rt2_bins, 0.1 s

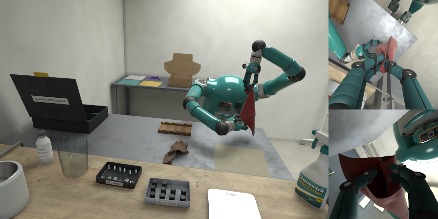R 449 44 110, -79 60 -9, -58 -70 42, 26, tips 0 -22 146, 12 20 147, -12 21 146. L 421 54 314, 6 -5 -100, -55 83 -7, 0, tips 0 6 146, 12 -5 147, -12 -6 147. Base. Camera 1698 -242 621, -92 -15 -36, -17 98 3

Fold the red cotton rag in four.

0 128 128 128 128 128 128 203 128 128 128 128 128 128 128 128 128 128 128 128 128 128 128 255 128 128 128 128 128 128 128 128 128 128 128 128
